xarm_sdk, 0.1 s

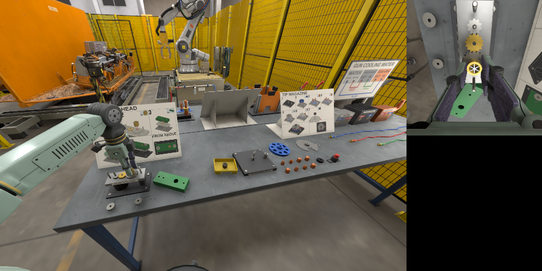R 687 169 103, 0 0 -100, 100 -5 0, 23. Base. Camera 241 -23 534, 79 -22 -57, -26 -96 0
arm.set_servo_cartesian([686.9, 168.5, 103.3, 179.9, -0.2, 87.4])
arm.set_gripper_position(166)
base.move(0.0, 0.0, 0.0)

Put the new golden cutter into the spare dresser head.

arm.set_servo_cartesian([686.9, 168.5, 97.4, 179.8, -0.2, 87.4])
arm.set_gripper_position(124)
